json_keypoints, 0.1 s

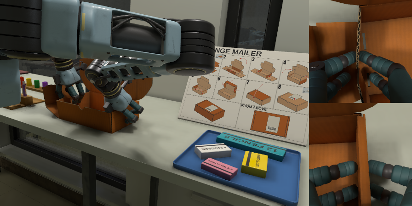R 475 -106 882, 59 4 -80, 4 -100 -2, 8, tips 19 -11 106, 19 14 108, -19 15 108, -19 -9 105. L 439 121 902, 24 -1 -97, -5 -100 0, 0, tips 19 3 129, 19 -10 126, -19 -23 127, -19 22 127. Base. Camera -158 -618 1174, 81 52 -27, 55 -83 5
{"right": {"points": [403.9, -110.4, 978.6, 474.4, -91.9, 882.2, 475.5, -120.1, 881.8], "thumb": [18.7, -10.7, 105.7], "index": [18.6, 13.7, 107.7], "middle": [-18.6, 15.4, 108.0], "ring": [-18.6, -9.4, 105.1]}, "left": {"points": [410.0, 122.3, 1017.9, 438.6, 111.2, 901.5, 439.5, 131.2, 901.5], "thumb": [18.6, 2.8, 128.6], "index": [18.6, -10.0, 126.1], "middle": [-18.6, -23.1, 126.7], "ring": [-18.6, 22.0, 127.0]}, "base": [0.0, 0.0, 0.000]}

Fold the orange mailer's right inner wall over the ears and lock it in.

{"right": {"points": [399.1, -112.0, 978.3, 470.5, -95.4, 882.8, 471.5, -115.3, 882.2], "thumb": [18.7, -10.5, 105.6], "index": [18.6, 4.9, 99.9], "middle": [-18.6, 6.6, 100.1], "ring": [-18.6, -6.1, 102.1]}, "left": {"points": [411.3, 122.1, 1016.5, 439.6, 111.1, 900.0, 440.5, 131.0, 900.0], "thumb": [18.7, -19.5, 113.4], "index": [18.6, 6.8, 119.0], "middle": [-18.6, -23.2, 126.7], "ring": [-18.6, 22.5, 127.1]}, "base": [-0.1, 0.0, 0.000]}
